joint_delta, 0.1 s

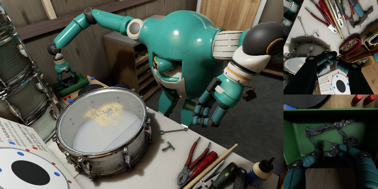R joints 61 105 -66 82 109 -63 -4, 407 -615 795, -1 0 -100, 100 -6 -1, 41, tips 0 -30 145, 12 28 147, -12 28 147. L joints 132 114 -89 131 -69 72 88, 410 290 1029, 31 -26 -91, 74 67 6, 0, tips 0 -1 139, 12 7 141, -12 1 145. Torso joints 404. Base. Camera 718 377 1378, -55 -54 -64, -65 75 -7

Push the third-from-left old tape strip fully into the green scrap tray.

R601442418419488407503501t500500500i500501500m500500500 L499499499499499499500500t500508503i500487507m500493503 B500500500
